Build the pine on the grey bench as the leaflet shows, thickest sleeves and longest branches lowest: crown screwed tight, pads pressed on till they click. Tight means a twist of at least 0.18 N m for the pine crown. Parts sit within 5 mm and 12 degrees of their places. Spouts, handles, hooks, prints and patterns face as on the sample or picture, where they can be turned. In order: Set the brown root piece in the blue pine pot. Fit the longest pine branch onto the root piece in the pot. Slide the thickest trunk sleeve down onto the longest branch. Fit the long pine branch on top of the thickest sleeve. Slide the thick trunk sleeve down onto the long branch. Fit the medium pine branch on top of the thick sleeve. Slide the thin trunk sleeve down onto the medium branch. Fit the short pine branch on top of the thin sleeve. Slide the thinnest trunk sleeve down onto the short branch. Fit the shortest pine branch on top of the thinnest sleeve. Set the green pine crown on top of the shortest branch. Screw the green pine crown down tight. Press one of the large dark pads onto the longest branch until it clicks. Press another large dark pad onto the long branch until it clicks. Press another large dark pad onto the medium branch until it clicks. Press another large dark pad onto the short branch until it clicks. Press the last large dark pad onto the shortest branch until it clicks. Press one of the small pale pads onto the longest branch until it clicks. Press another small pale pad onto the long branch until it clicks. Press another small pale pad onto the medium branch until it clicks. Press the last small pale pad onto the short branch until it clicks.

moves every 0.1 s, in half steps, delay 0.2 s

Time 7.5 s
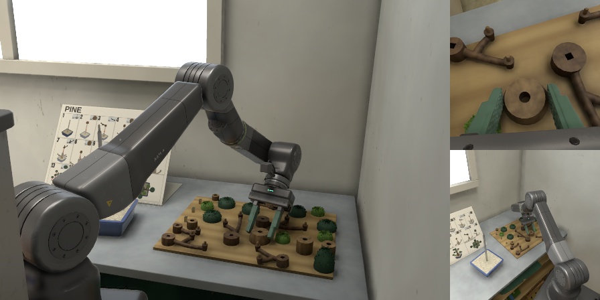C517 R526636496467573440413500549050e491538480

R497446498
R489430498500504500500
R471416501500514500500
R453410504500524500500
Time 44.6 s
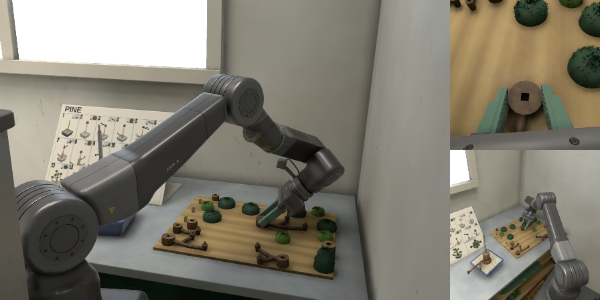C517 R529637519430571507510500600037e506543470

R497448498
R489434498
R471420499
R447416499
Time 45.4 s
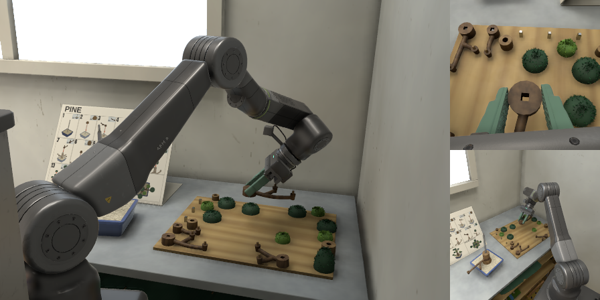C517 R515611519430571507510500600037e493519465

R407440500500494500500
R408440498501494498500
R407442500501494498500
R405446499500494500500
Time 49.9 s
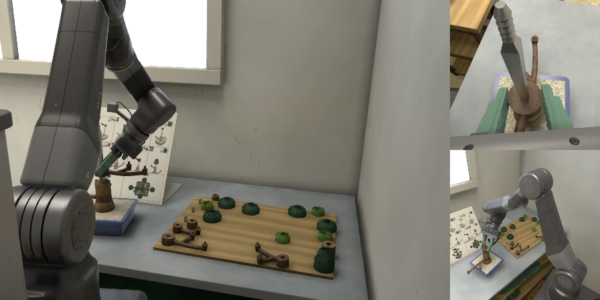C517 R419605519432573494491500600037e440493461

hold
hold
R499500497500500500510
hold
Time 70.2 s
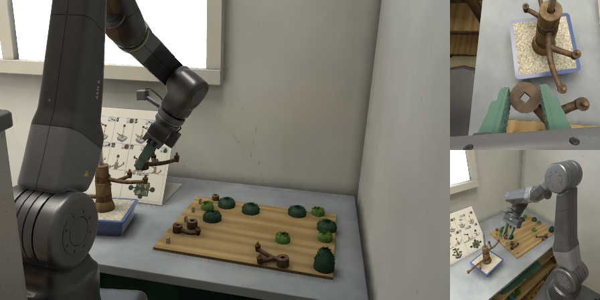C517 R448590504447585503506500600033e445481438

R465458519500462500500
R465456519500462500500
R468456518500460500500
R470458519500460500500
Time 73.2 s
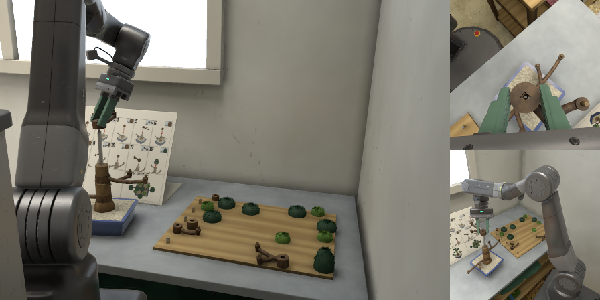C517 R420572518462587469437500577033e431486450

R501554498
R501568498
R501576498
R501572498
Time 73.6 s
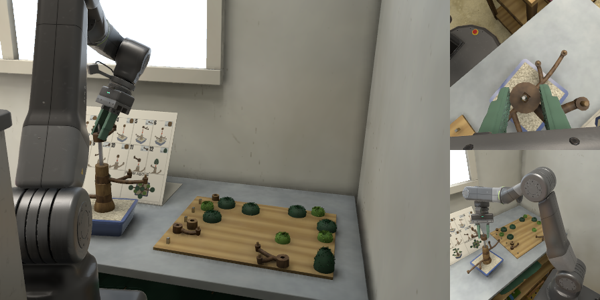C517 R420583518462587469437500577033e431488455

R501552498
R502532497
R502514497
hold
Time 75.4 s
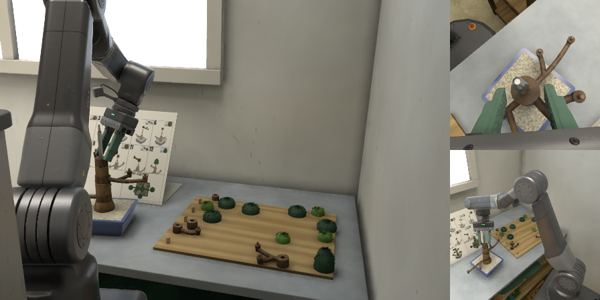C517 R424592520462587469436500577036e432492460

R585490514
R594512503499502502500
R595530494499502502500
R589546488499502502500
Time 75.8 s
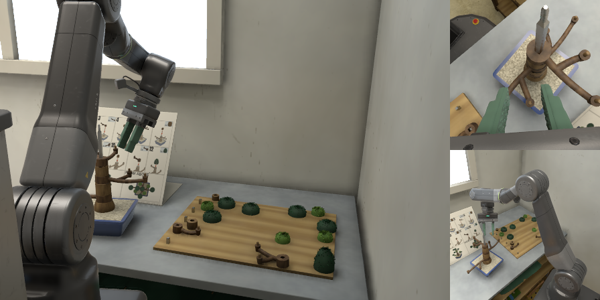C517 R440590524461587469437500578036e440494463

R581556481499502502500
R577562476499504502500
R575564473
R573566472498502499500
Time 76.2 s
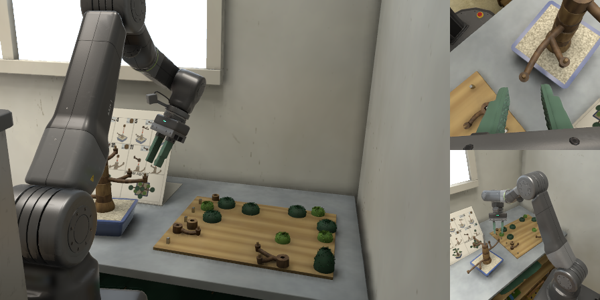C517 R459601520459586469439499579036e450499468

R569568471497502501500
R565566474
R558560477
R544544482
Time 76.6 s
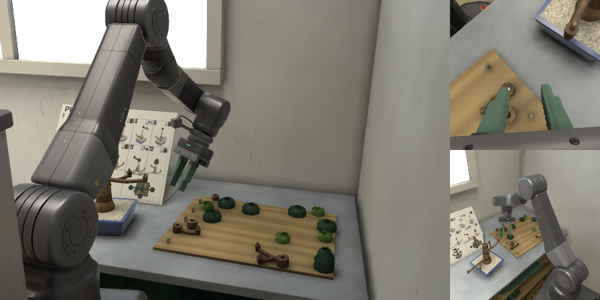C517 R474616515457585468440500580036e460507473

R526528488
R511512493
hold
hold
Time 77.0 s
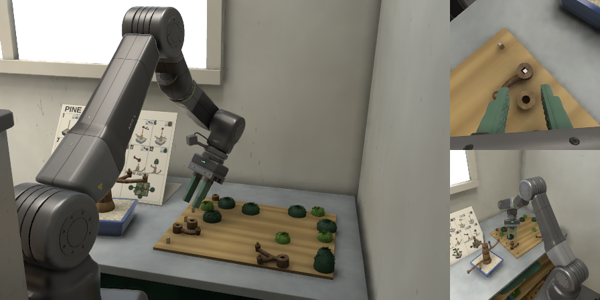C517 R481623512458585468440500580036e465511475

hold
R498498499
hold
R497498501
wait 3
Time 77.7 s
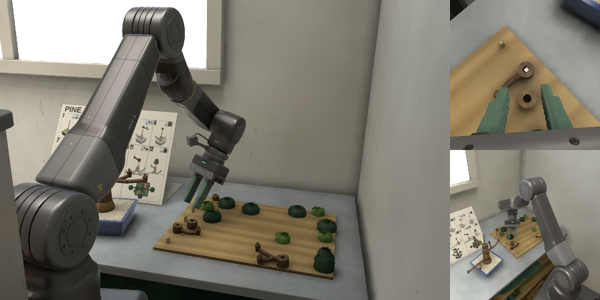C517 R481623512458585468440500580036e465511475

R499512497
R499528497
R498548499500502500500
R498562499
R498554499
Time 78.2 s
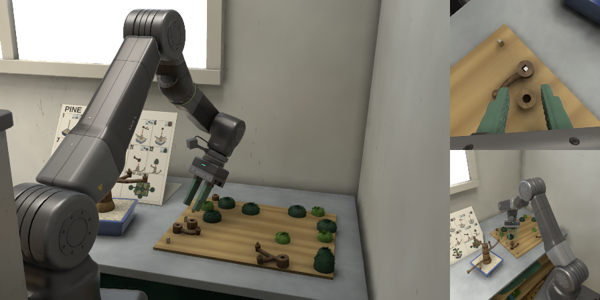C517 R481627512458585468440500580036e466514477

R498536499
R498518499
hold
hold
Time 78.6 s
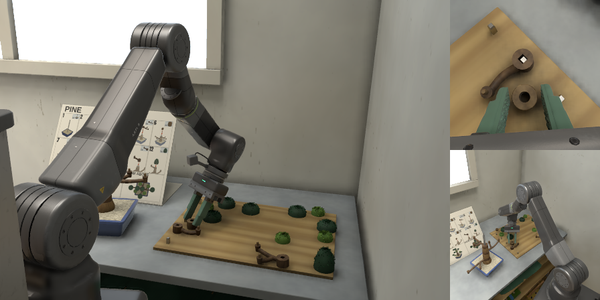C517 R481638512457585468441500580036e468519481

R498498496500500500488
hold
R498498499
hold
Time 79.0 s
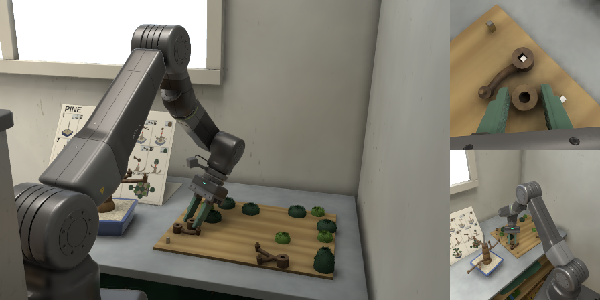C517 R481638512457585468441500580036e468519481

hold
hold
hold
R499498497500500500496
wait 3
R498486499
R498470499
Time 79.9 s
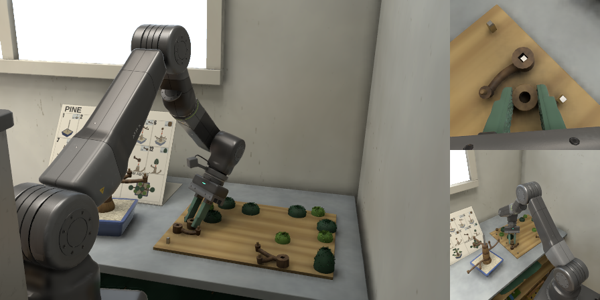C517 R481638512457585468441500580027e468519481

R496450500
R489434498
R472418500500510500500
R455410501500520500500
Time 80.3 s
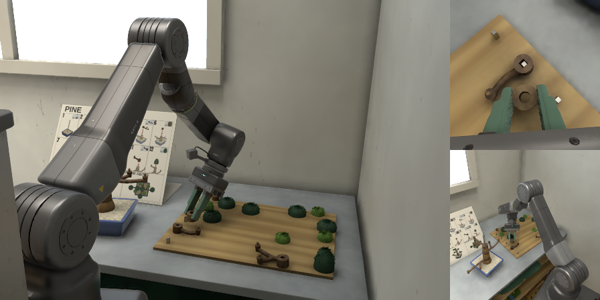C517 R480628512457585468441500580027e466513477

R439408501500526500500
R431412503500532500500
R428416503500534500500
R427418505501534503500
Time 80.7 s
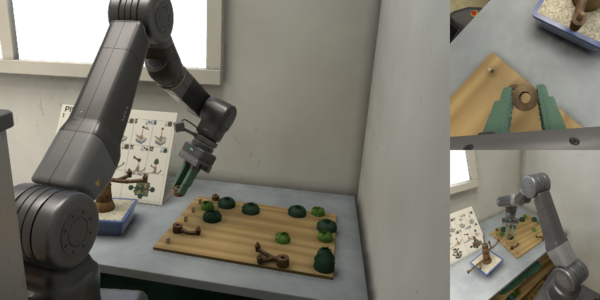C517 R468609513453585477457500590027e458499466

R424418506501536503500
R424418506500536500500
R424418506500534500500
R426420507499534502500
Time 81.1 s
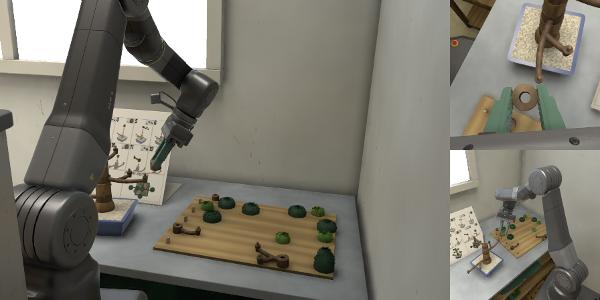C517 R453592514448585490482500598027e449488452

R428420508499534502500
R429420509502534501500
R432422508502530501500
R438428507500524500500
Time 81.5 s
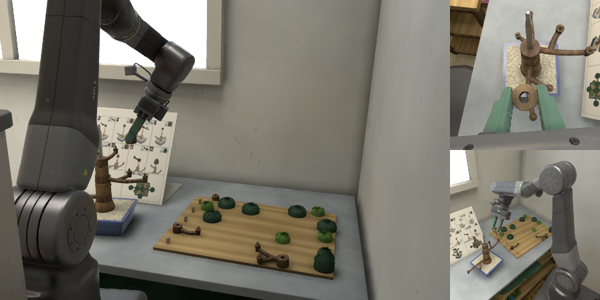C517 R437575517447585504507500600027e440480437

R453444504500516500500
R470464503
R486482501
hold
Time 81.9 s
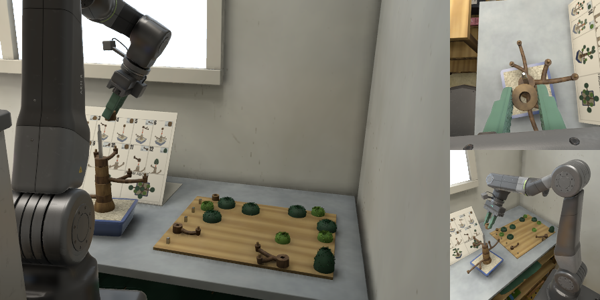C517 R427563518448585510520500598027e436477428

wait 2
R501500498
hold
R502502497
hold
R501500498
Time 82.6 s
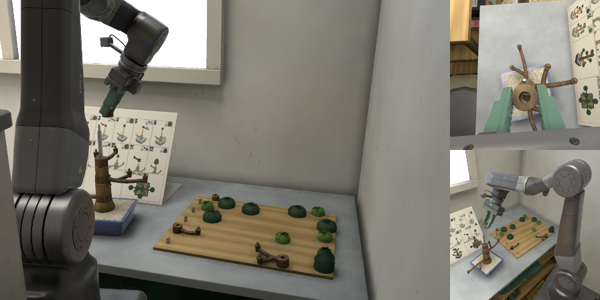C517 R426562518448585510519500598027e436477428

hold
hold
R488502500
R475508503
R467518504
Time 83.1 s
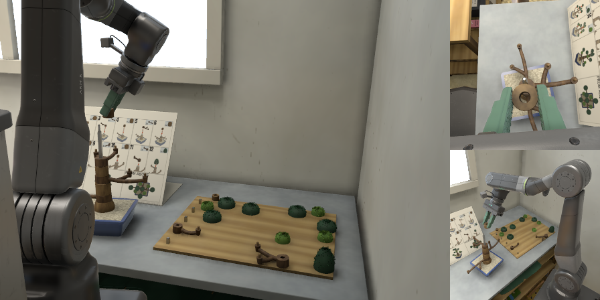C517 R426563518448585510519500598027e436477428

R468524502
R481528500
R494528499
R501528498
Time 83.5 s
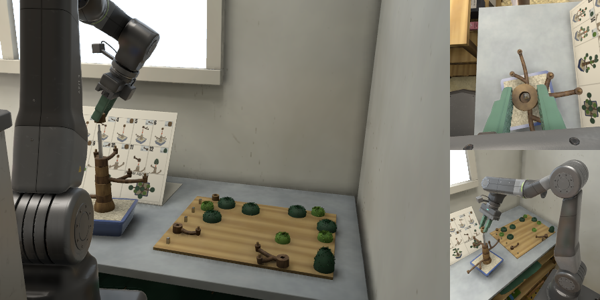C517 R420568519448585510519500598027e434478430

R501530498
R501540498
R501552498
R501562498
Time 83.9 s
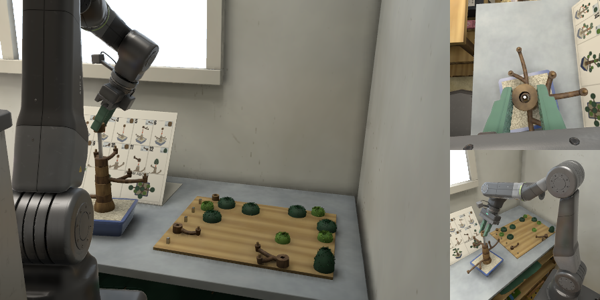C517 R420575519448585510519500598027e435479433

R499568497
R499556497
R501536498
R501516498
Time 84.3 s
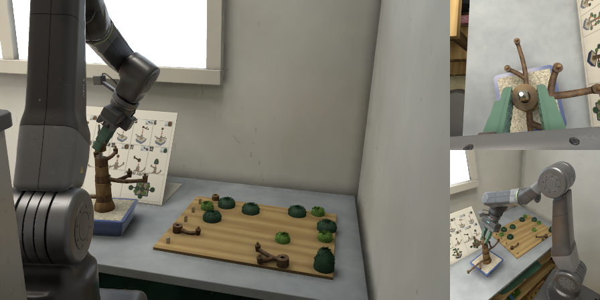C517 R420589519448585510519500598027e435481441

hold
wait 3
R498498499
hold
R499496497
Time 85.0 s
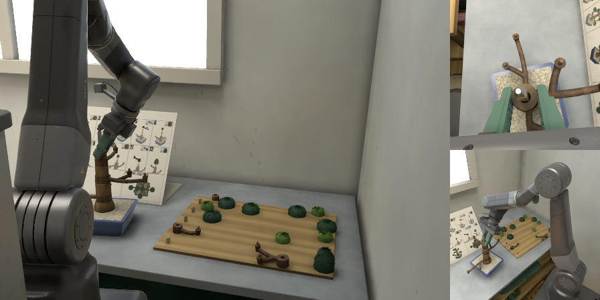C517 R420591519448585510519500598027e435482442

hold
R499498497
hold
R499500497500500500511
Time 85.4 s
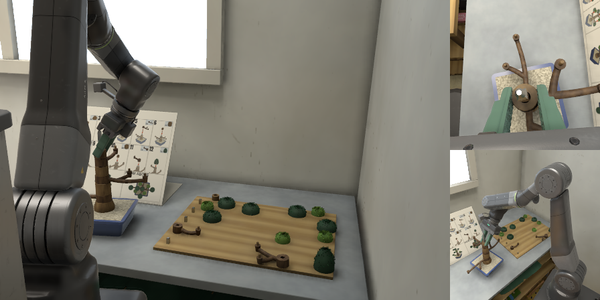C517 R420591519448585510519500598027e435482442

R501500498
hold
hold
hold
hold
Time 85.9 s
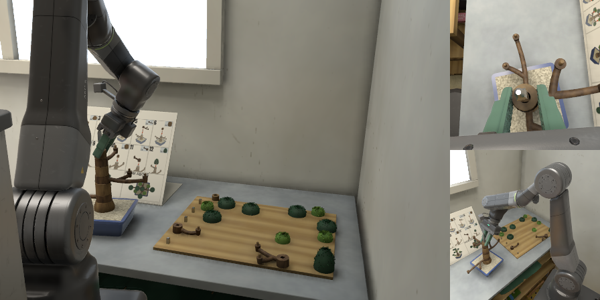C517 R420591519448585510519500598038e435482442

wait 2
R510490495
R526478492
R550468486
R572468478500500500506
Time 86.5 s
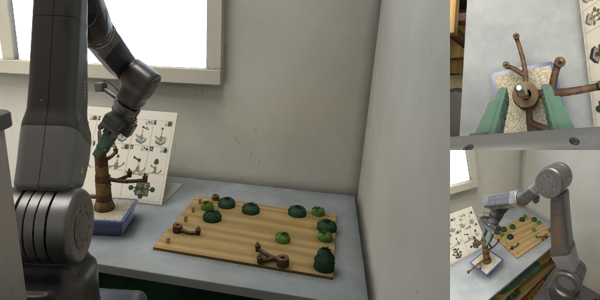C517 R422589519448585510519500598038e436481440

R590482468
R596500460
R598514457500502500500
R597524458499504497500
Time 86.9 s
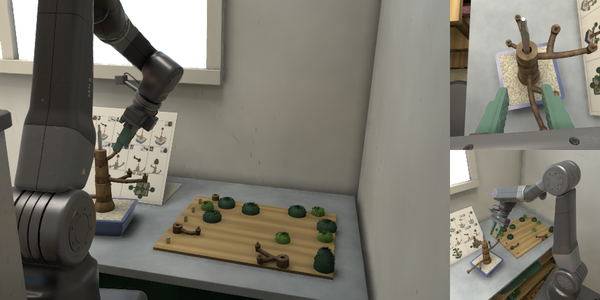C517 R440585513448585510519500598044e442480436

R597530456498508492500
R595534455497512489500
R595534455496514488500
R597536456496514488500
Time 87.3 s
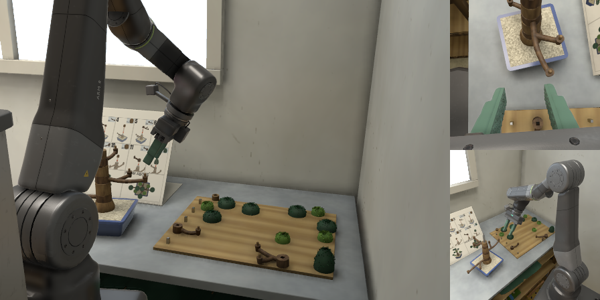C517 R461591503452587513525500597044e449481436

R596536457497514486500
R594538456497514486500
R593538453496514488500
R595538455494514487500
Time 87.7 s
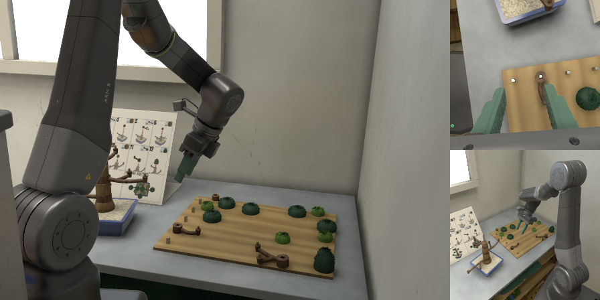C517 R482599494461591515535500594044e457482436

R596540457494514487500
R594540456494514487500
R594540456494514487500
R594538456496514488500
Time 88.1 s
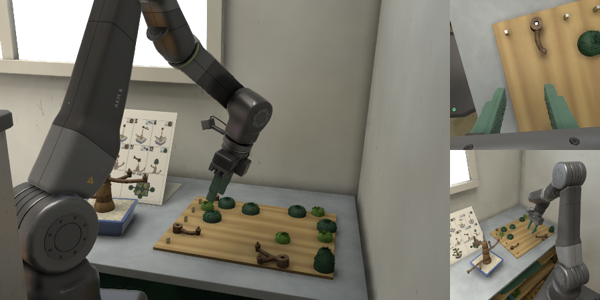C517 R503608484470594514545501589044e467486438

R594540456496514488500
R593542458494514487500
R588540459493512489500
R580536464495510492500
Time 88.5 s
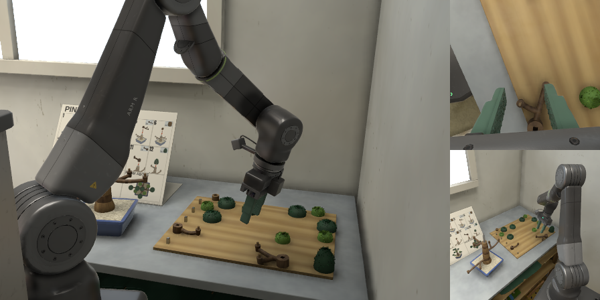C517 R523617475479597513554500584044e479491439

R560526471496506495500
R537516480
R517506491
R504502498501500498500
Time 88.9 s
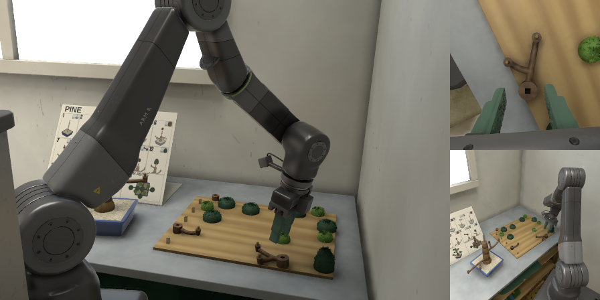C517 R537623469483598511558501582044e488497439

hold
hold
hold
hold
R497498501
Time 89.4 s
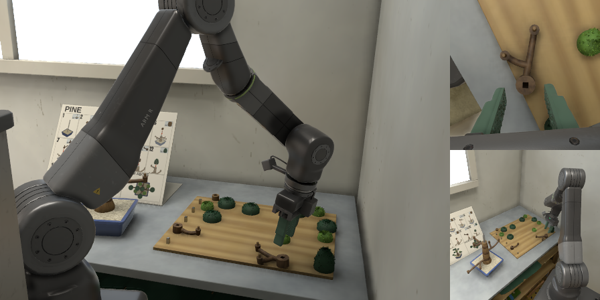C517 R538624468484598512558500582044e489497439

R496498500
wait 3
R498512499
R500528500500502500500
R500550500500504500500
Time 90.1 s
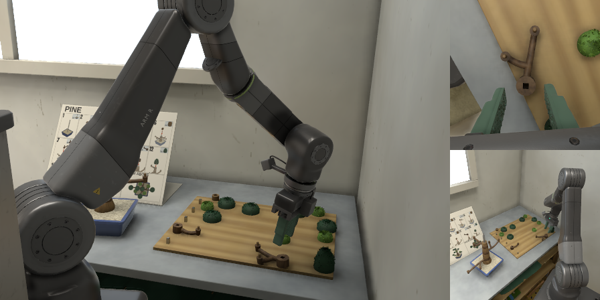C517 R537624468484598512558500582044e489497439

R498562499
R497554498
R498536499
R498516499
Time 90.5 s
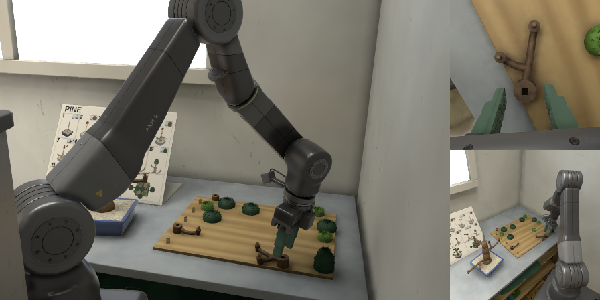C517 R537635468484598512559500581044e495503443

R498504499
hold
R498498499500500500482
hold
